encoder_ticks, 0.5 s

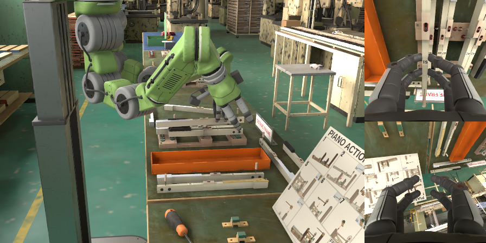R joints 52 0 74 61 145 165 -13, 469 -464 310, 53 24 -82, -8 97 24, 22, tips 18 -19 146, 18 19 146, -18 19 146, -18 -19 146. L joints -14 1 55 58 120 148 43, 531 85 118, 2 -1 -100, 0 100 -1, 6, tips 19 10 146, 18 -11 146, -18 -11 146, -18 10 146. Torso joints 723. Base. Camera 219 -1373 634, 9 94 -34, 99 -10 0
2640,2043,2893,2737,3693,3924,1898,22,18,-19,146,18,19,146,-18,19,146,-18,-19,146,1890,2061,2675,2709,3408,3737,2540,6,19,10,146,18,-11,146,-18,-11,146,-18,10,146,723,0,0,2048

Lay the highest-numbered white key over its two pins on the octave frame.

2640,2043,2894,2736,3693,3925,1897,22,18,-19,146,18,19,147,-18,19,147,-18,-18,147,1887,2058,2660,2718,3426,3711,2563,0,19,-17,130,18,27,121,-18,27,121,-18,-27,121,722,0,0,2048
